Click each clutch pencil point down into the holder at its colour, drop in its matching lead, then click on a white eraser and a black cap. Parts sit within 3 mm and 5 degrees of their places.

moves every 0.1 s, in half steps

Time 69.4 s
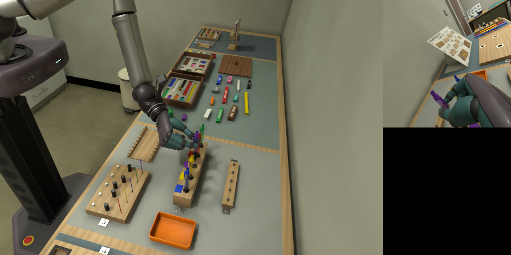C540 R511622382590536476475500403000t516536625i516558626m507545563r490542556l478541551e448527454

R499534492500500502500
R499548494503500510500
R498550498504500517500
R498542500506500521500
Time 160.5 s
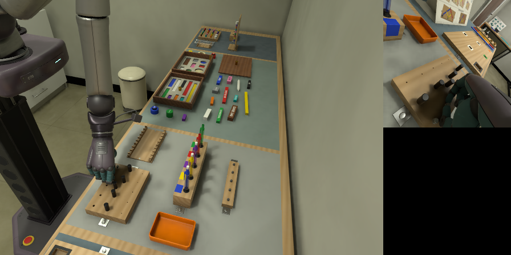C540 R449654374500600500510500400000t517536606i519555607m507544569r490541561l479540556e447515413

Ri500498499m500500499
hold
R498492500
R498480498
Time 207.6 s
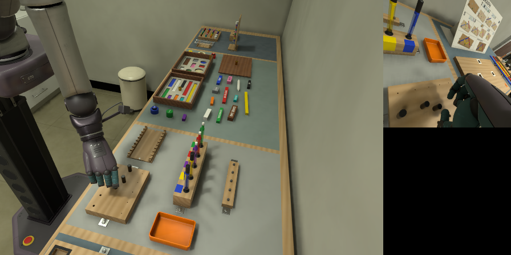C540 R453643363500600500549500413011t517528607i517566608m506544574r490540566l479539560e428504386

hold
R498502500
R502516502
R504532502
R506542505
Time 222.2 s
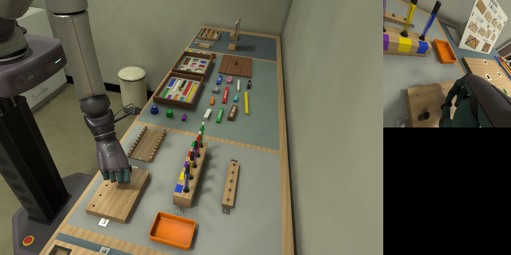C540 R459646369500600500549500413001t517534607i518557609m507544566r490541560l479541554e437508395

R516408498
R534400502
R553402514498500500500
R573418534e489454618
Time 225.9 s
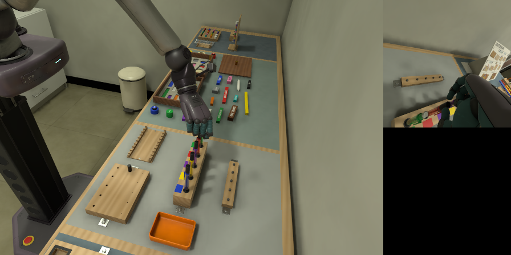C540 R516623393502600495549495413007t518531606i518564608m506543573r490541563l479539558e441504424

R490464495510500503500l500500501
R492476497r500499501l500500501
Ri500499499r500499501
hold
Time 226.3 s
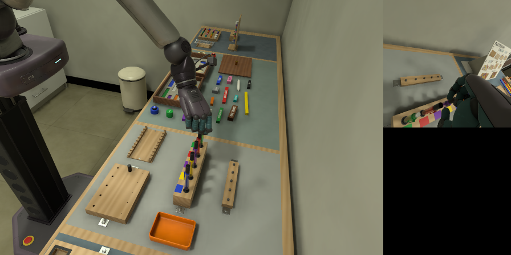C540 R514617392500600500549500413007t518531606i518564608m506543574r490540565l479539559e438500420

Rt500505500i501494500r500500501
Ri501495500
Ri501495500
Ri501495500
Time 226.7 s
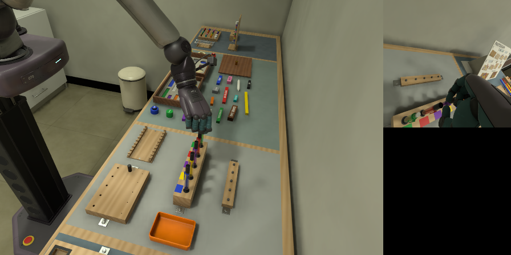C540 R514617392500600500549500413001t518535606i519559608m506543574r490540566l479539559e438500420

Ri500495500
Rt500501500i500495500
Rt500502500i500495499
Rt500503500
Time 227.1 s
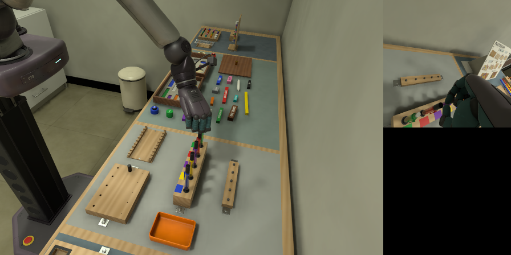C540 R514617392500600500549500413000t518537606i519553608m506543574r490540566l479539559e438500420

Rt500504500i500498500
Rt500504500
Rt500504500
Rt500501498i500497498m500500499r500500499
Rt500502498i501496498m500500497r500500497l500501498
Rl501500497
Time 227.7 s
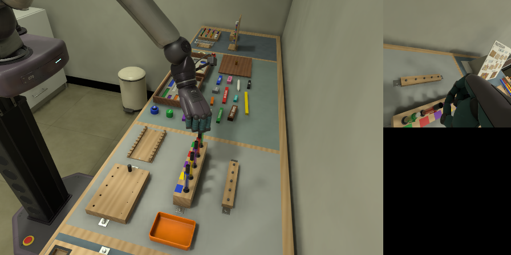C540 R514617392500600500549500413000t517540606i519551608m506543573r490540565l479539559e438500420

R498500498m500500497r500500497l501500497
R502510500m500500497r500501497l500501498
R504522500
R502530502
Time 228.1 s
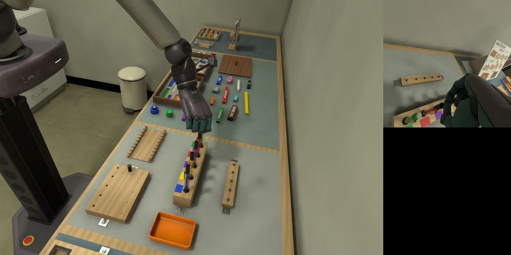C540 R515619392500600500549500413000t517540606i520551608m506544569r490541561l478540556e439502420

R498532500m500500499l500500499
R496530500i500499499
R494536501t501509496i501493496
R496538502t503516492i503487492m500500499r500500499
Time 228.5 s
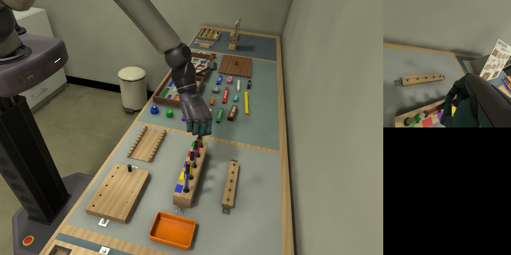C540 R515621392501600500549499413000t517540604i520550605m506544568r490541561l478540555e441504421

Rt503519490i503484490m500500497r500501497l501501498
Ri503484491
Rm500500497r500501497l500501498
Rm500501498l500501498
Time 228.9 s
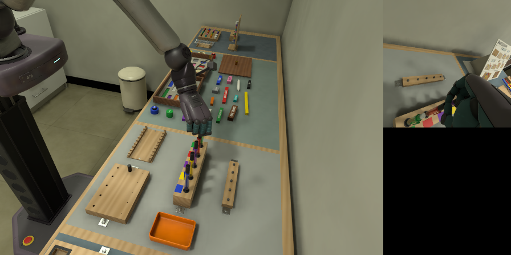C540 R516622392502600500549499413000t517540604i520551605m506544565r490542558l479541553e441504421

hold
hold
R492514501t503516492i503486492
R488494503t502507498i501496498m500500502r500499502l501498502e492488503
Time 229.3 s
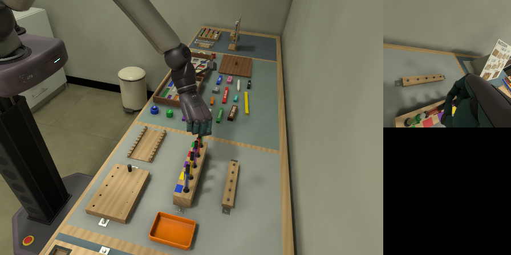C540 R515621392502600500549499413000t517540604i520550605m506545564r490542557l478542551e441504420

R461478508t501495503i499509502m500499508r500499504l501497504e476466513
R428468514t501488502i498514502m500500506r500498508l500498504e461448524
R396472511t500488502i498513502m500500506l500499503e452440531
R379492499i498507501m500500504e458450534
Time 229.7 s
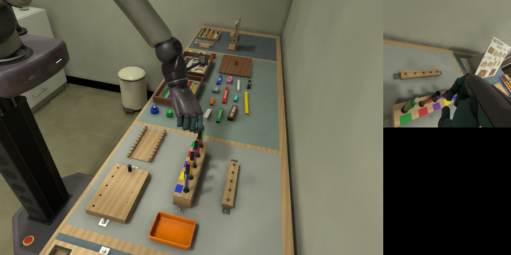C540 R506618394500600500549500413007t518531606i518563608m506544571r490540564l479539556e435496424

R378516476i499502500r500500502l500500502
R384530459
R391536452l500500502
R395536450
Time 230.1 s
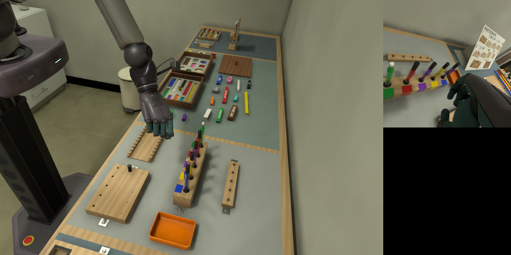C540 R485622389500600500549500413010t518529607i517565608m506544574r490540566l478539558e431492430

R393540450500502500500l500500502e508508481
R391544450e504506424
R404558457e512518393
R427574472e528542396
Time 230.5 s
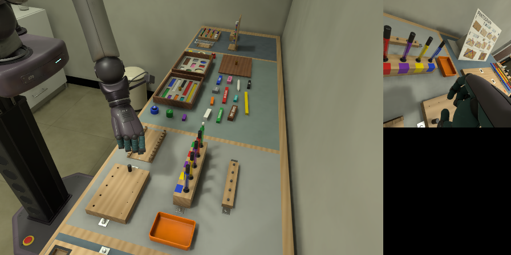C540 R467630380500600500548500412010t518529607i517565608m506544574r490540566l478539560e432494421

R453578489
R474568499
R488544501
R494520501
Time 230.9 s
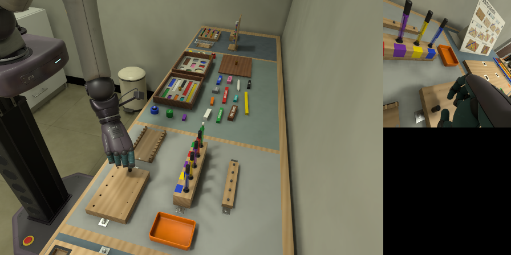C540 R461641379500600500549500413010t518529607i517565608m506544574r490540566l478539560e438503410

hold
hold
hold
R502516500
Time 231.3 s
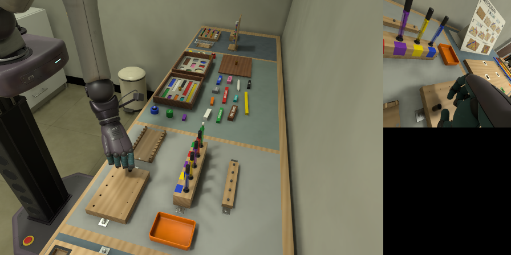C540 R460643379500600500549500413010t518529607i517565608m506544574r490540566l478539560e439504410

R504534502
R504546502
R502542500
R500528500
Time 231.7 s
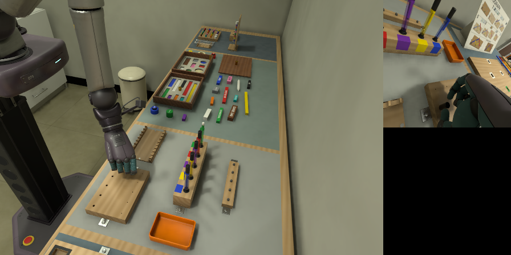C540 R461650380500600500549500413010t518529607i517565608m506544574r490540566l478539560e443510408

hold
hold
Rt500505500i501495500
hold
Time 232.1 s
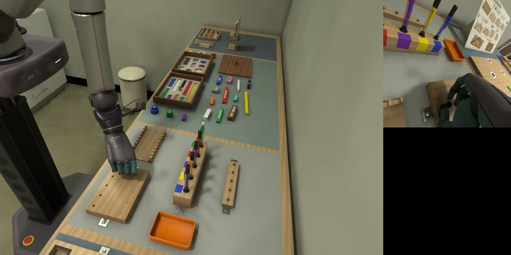C540 R461651380500600500549500413007t518531607i518563608m506544574r490540566l478539560e444512408

Ri501495500
Rt500502500i500495500
Ri500495500
Rt500502499i500495500
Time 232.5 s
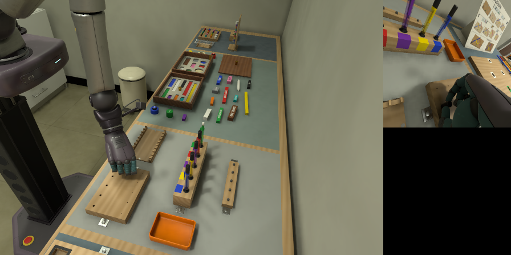C540 R461651380500600500549500413002t518533607i518557608m506544574r490540566l478539560e444512408

Rt500500499i500499499l501500499
Rt500501498i500499498m500500497r500500497l501500497
hold
Rt501504499i501496499m500500497r500500497l500500497
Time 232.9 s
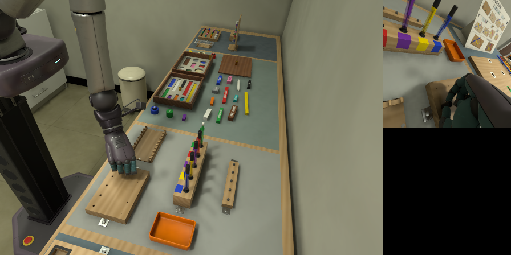C540 R461651380500600500549500413002t517534606i518557607m507544572r490540564l479539557e444512408

Rm500500497r500500497l500500498
Rm500500497l500501498
Rm500500497r500501498l500501498
Rm500500497
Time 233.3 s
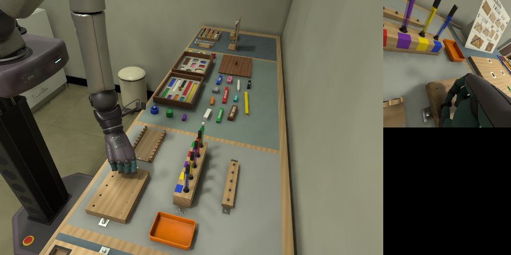C540 R461651380500600500549500413001t518534607i519556608m507544568r491540561l479540555e444512408

R498496500
R498480500r499501499
R500456498
R506428497
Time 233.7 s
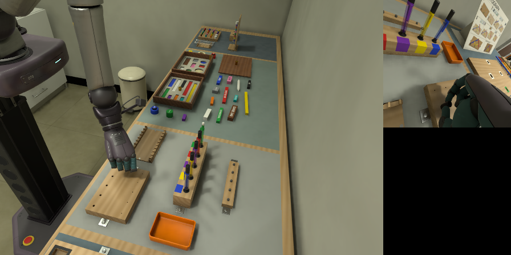C540 R462646379500600500549500413001t518534607i519557608m507544566r490541560l478540554e442509409

R517408496
R536398504
R553400516498500500500
R572418536
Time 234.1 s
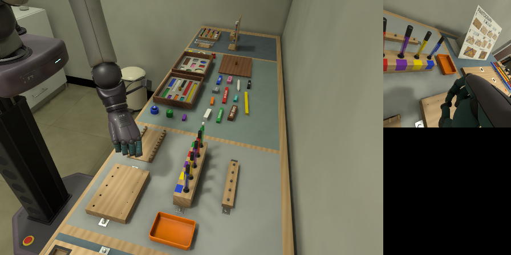C540 R468629380500600499549499413001t518534607i519557608m507544566r490541560l478540554e434495420

R585438554e483484617
R595452567496500498500e489494579
R595456571496500498500e489492531
R593458573496500500500e492492501
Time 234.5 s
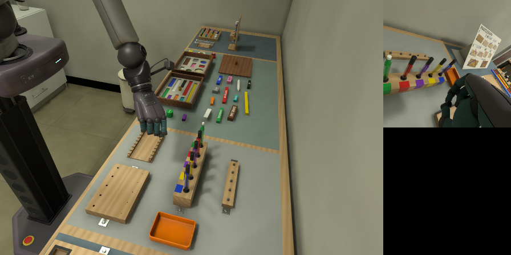C540 R485620392501600497549497413001t518534607i519556608m507544566r490541560l478540554e431492435

R591458570496500500500
R595460569
R597464565
R600480545498500498500
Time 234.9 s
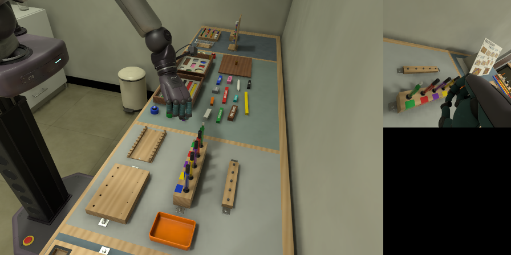C540 R503614404501600495549495413001t518534607i519556608m507544566r490541560l478540554e431493434

R598498521
R583512499
R562516489
R535512490
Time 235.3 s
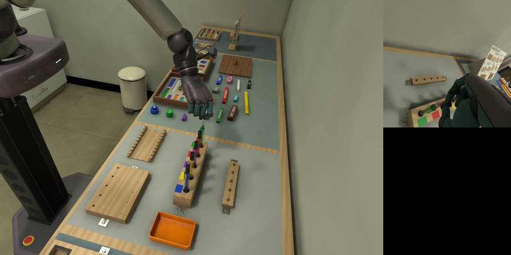C540 R517616405502600494549494413001t518534607i519557608m507544566r490541560l478540554e438500431

hold
hold
hold
R498508498e505508509
R498516496
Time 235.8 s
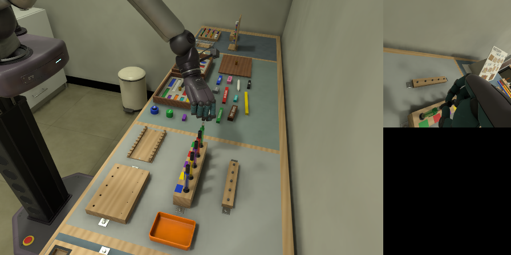C540 R519616404502600494549494413001t518534607i519557608m507544566r490541560l478540554e440502431

R498524498
R498524498
R496528498
R496528498500500500500t500502499i500497498
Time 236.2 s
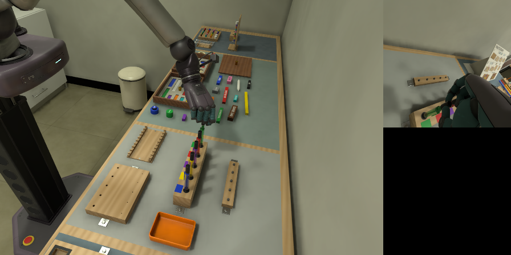C540 R519621404502600494549494413001t518534607i519556608m507544566r490541560l478540554e442505432

Rt500501500i500499500
R498510498t500499500i500501500
Rt500497500i500503500
Rt500495501i500505499
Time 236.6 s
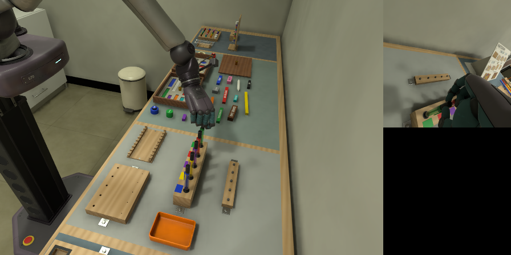C540 R519624404502600494549494413003t518532607i519558608m507544566r490541560l478540554e443507432

Rt500496500i500504500
Rt500500499i500504500m500500503r500500502l500500502
Rt500502499i499502500m500500505r500498503l500500503
R496496500m500500506r500498503
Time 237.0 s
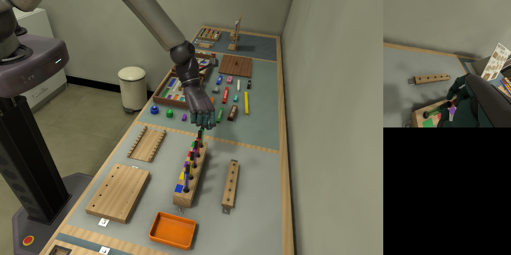C540 R519624404502600494549494413008t518530606i518563608m507544569r490541561l478540556e443507432

R494486497504500500500m500500505r500499503
R492474495506500503500l500500502
R491466493508500503500r500500502
R491466493508500503500r500500502
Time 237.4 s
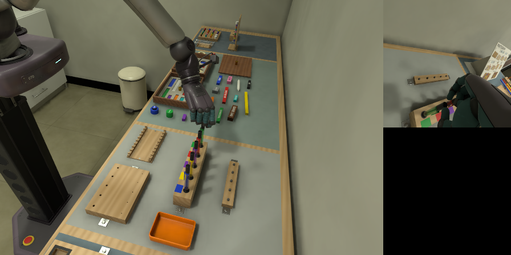C540 R518620403501600497549497413007t518531606i518563608m507544574r490540564l478540558e441504429

R492476497
R496488498504500502500l501499501
hold
Rt500505500i501495500
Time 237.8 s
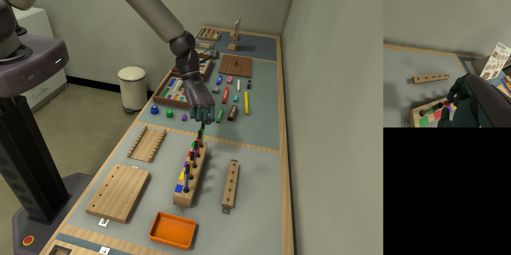C540 R517617403500600500549500413007t518531606i518563608m507544574r490540566l479539559e439502427

hold
Ri500495500
Ri500495500
Ri500495500
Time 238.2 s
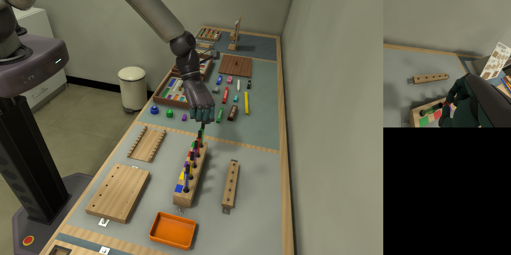C540 R517617403500600500549500413000t518536606i518557608m507544574r490540566l479539559e440502427

Rt500501500i501495500
Rt500502500i501495499
Rt499503500
Rt499503500i500498500
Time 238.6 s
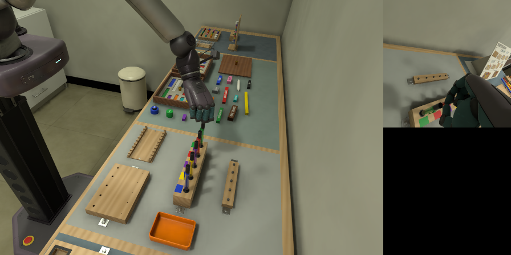C540 R517617403500600500549500413000t518538606i519552608m507544574r490540566l479539559e440502427

Rt500504500
Rt500505500
Rt500501499i500498499r500501500
Rt501502498i501497498m500500498r500501498l500500498
Rt501502498m500500497r500500497
R498500500m500500497r500500497l500500497
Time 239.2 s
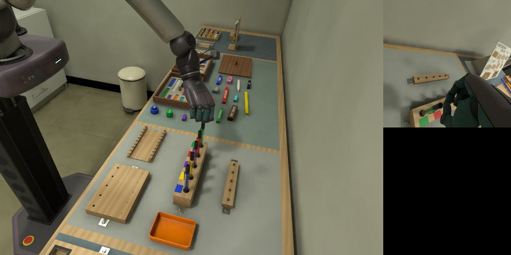C540 R517617403500600500549500413000t518540606i520551608m507544572r490540564l478539558e440502427

R500510502m500500497r500500497
R504522504r500501498l501501498
R504530502m500500498r500501498
R502532500
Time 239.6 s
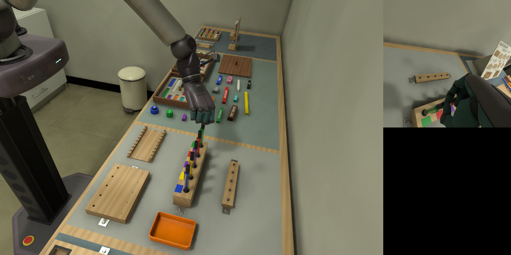C540 R518621404499600500549500413000t518540606i520551608m507544569r490541561l479540555e441504427

R496530500e515520512
R494536499t501509496i501492496
R494538501t502516492i502486492m500500499r500501499l500500499
R494536501t503519490i503484490m500500497r500501498l500500498
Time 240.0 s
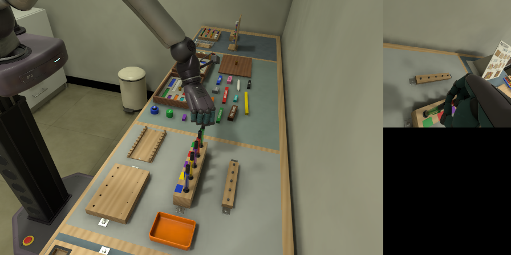C540 R519621404501600500549499413000t517540604i520550605m507544568r490541561l479540555e442505428

Rr500501497
Rm500500497l500501498
Rm500501498r500501497l500501498
R492532501t503518491i503485491
